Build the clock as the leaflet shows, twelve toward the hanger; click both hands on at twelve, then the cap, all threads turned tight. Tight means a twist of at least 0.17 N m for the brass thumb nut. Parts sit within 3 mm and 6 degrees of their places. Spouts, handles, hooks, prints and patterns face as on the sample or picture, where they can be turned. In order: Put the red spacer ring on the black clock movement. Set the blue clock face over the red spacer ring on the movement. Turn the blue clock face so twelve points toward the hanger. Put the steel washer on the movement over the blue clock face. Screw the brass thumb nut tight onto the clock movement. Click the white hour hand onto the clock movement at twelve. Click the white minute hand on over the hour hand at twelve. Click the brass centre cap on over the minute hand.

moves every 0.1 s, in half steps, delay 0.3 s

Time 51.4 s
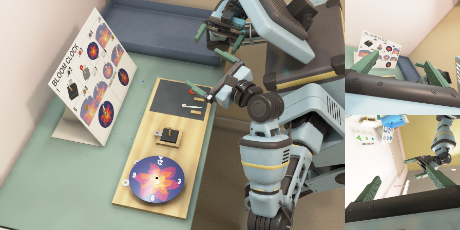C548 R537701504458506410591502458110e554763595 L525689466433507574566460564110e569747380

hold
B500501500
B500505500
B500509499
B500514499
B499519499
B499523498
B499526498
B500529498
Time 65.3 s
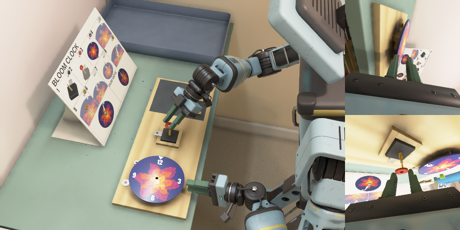C548 R502783494441572463553500415027e597763556 L520790436408521532480402507019e585766344

R500528500
R500530500
R502530500
R500528500
R500522500
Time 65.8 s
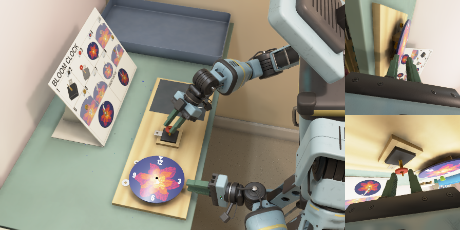C548 R503788494442573463553500415027e599764555 L520790436408521532480402507019e585766344

R500514500
R500508500
hold
hold
R500500500500500500510
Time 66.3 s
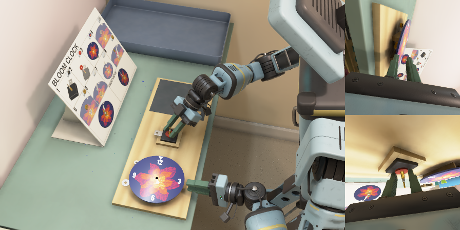C548 R503794494442573463553500415027e601766554 L520790436408521532480402507019e585766344

hold
hold
hold
R500496500 L500502500
R500474500 L499510502
R500450500501500498500 L497518505
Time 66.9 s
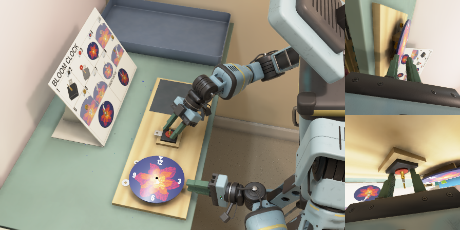C548 R503795494442573463553500415037e601766554 L520790436408521532480402507019e585766344

R500438500506498492500 L495522503502500500500
R500440502511498485500 L493520504
R500456500518498473500 L487514505
R502474501527496465540 L481506507
R502480501528494461540 L479502507
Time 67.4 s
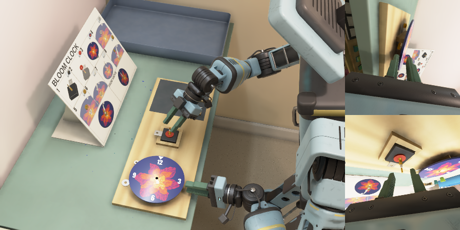C548 R503784494445576465554501416037e597763555 L519794437408521532480402506019e585767345

R502482501527494459536 L481500507
R502482501527494459500e422442465 L488502503
R503482503528492461500e426430472 L496502501
R503482503523494468500e439432477
R502486501517496475500e457444481
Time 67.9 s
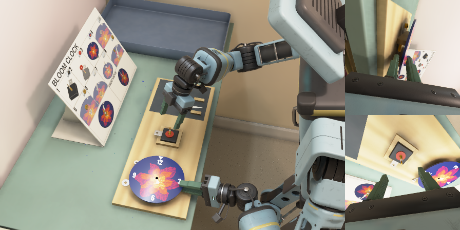C548 R503777494476596484558501418079e577752549 L514795439408521532480402506019e583768348

R502494501509498486500e476470487
L500500500
R500500500
hold
L500500500500500500481
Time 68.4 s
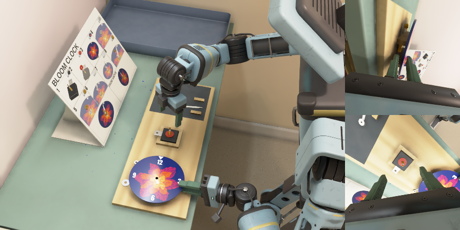C548 R504773495499600500561500421080e563737544 L514795439408521532480402506019e583768348

hold
hold
hold
L500500500500500502500
L500492500502500508500
L500484500506500515500
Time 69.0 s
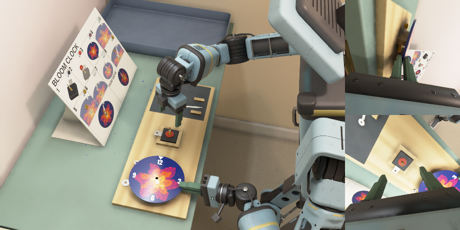C548 R504773495499600500561500421080e562737543 L514795439408521532480402506006e583768348

L500476502507500523500
L502472508508500525500e499504506
L508464533506506517500
L512462559504510509500
L514464577501512504500
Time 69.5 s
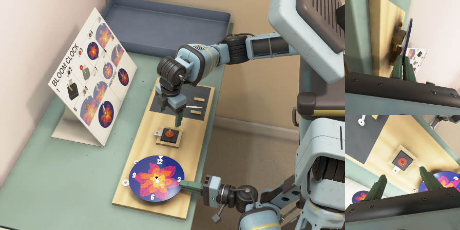C548 R504773495499600500561500421080e562737543 L514792439406509533491400503004e584769348

L516472585500514502500
L516484587500514500500e484520553
L514494587500514500500e483520557
L515498589500514500500e486518563
L515500589500514502500e488514564
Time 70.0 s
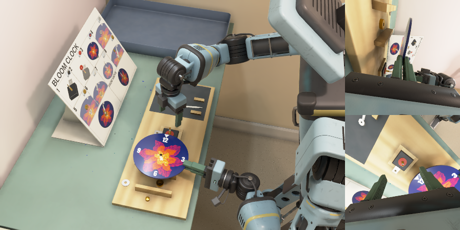C548 R504773495499600500561500421080e563737543 L517783455409500541500400500004e582773357

L513502583500512502500e489510560
L513506571500510500500e492508551
L508510541
L503514512502504500500
L502510500
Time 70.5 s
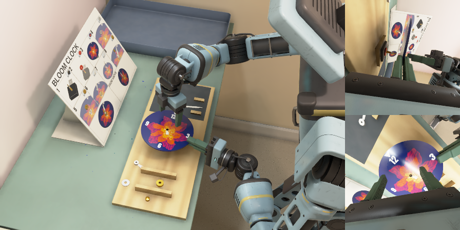C548 R504773495499600500561500421080e563737543 L521782477414499551500400500004e578778374

L500504498500500500500
hold
hold
L499498496500500498500
L501500494497500497500
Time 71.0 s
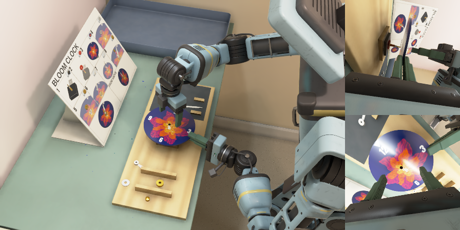C548 R504773495499600500561500421080e563737543 L522785485417500555500400499004e578778378

L499508496
L500516498
L500518500
L500520500
L500514500497498495500
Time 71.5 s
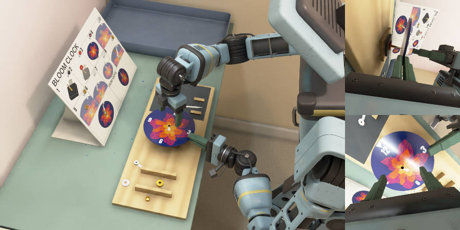C548 R504773495499600500561500421080e563737543 L522785484416502555498400501004e578778377

L500512500493500489500
L498518500490500486500
L498522500488500484500
L498518500490500486500
hold
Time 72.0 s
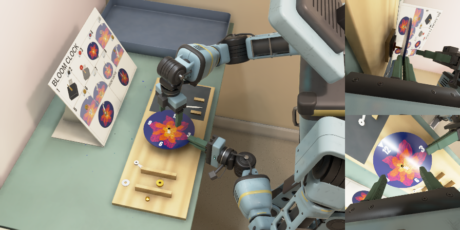C548 R504773495499600500561500421080e563737543 L522789484416505555496400502004e579778378

hold
L498506500500500500500
L498500499503500505500
L498492499506500509500
L500488500507500511500
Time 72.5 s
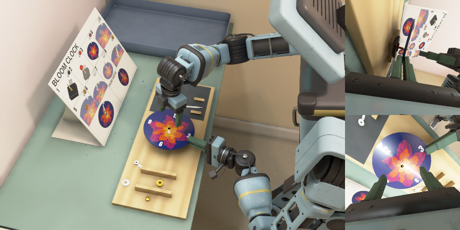C548 R504773495499600500561500421080e563737543 L522790484417511554491401506005e579778378

L502492500
L502494500502500501500
L502498500
hold
L502498501500500502500
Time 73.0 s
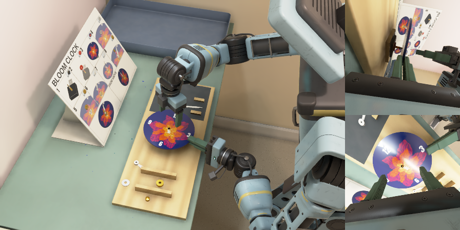C548 R504773495499600500561500421080e562737544 L522789484416503555497400501004e579779378

L500498500
L500500500
hold
L500504500
L500510500500500500500
L500514500497500495500
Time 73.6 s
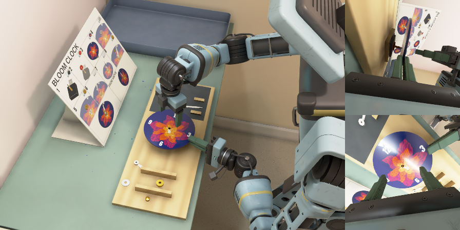C548 R504773495499600500561500421080e562737543 L522789484416502555498400501004e580779378

L500512500493500489500
L500510500493500487500
L498512499493500487500
L498504500
L500500500498498499500
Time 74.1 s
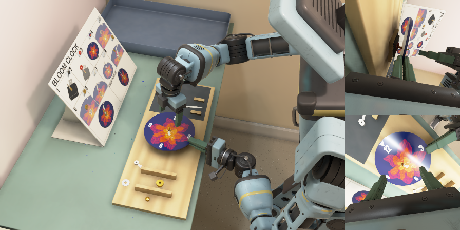C548 R504773495499600500561500421080e563737543 L522791484417509555492400504004e580779378

hold
hold
hold
L498500500500500500520
hold
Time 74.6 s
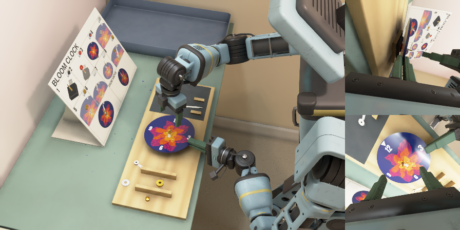C548 R504773495499600500561500421080e563737543 L522792484417514554488401507004e580779378

L500500500
hold
R500522500e499498506 L509500494
R500564500e506506507 L522496487
R502586500e512520499 L529482475
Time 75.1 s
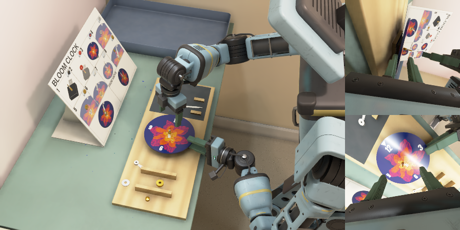C548 R504773495499600500561500421080e562737543 L522792484417514554488401507024e580779378

R501580498e513526493 L526460461
R501562498500500500500 L503454452488502503500
R502540500 L463464449467506508500
R498520500500480500500 L427478451447510512515e414456457
R498510500500442500500 L407498454433514514500
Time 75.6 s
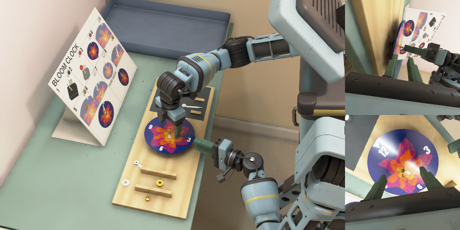C548 R504791495500600500561500421080e564740544 L528787477417515554488401508024e582778372

R500504500498416500500 L399506454426518515500
R500504500498408500500 L398508452425522514500
R500504500500408500500 L401508454427526511500
R502504500500408500500 L401508454429530511500
R502504500500408498500 L401508454429534511500
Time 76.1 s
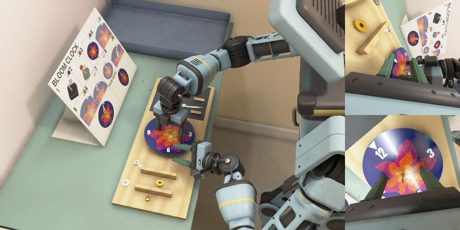C548 R504794495499600500586501448080e564739544 L509784465420532551502417555039e561765360

R502504500500408498500 L401508454430538508500
R500504500498406500500 L405510455435538505500
R502504500498406500500 L412514459442538505500
R502504500500428500500 L438520471458530504500
R502504500500466498500 L472528486
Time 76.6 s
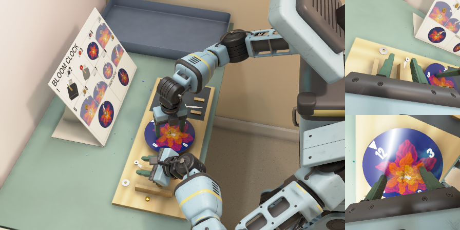C548 R504794495499600500592501540080e562734546 L479786451430558542535477591039e539741355

L495528495496502499500
hold
hold
L500500502
hold
